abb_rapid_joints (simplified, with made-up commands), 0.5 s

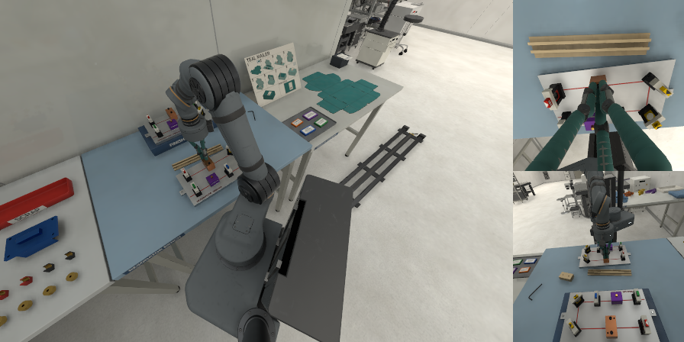R joints 87 -66 21 107 -16 62 135, 384 -283 69, 0 0 -100, 11 -99 0, 7. Torso joints 704. Base. Camera -33 101 668, 22 -54 -81, -92 -38 0
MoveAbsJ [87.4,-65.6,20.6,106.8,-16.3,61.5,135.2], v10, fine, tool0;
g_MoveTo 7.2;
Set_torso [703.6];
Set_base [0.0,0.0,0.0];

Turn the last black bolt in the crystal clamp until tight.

MoveAbsJ [87.4,-65.5,20.6,106.7,-16.3,61.6,135.1], v10, fine, tool0;
g_MoveTo 48.4;
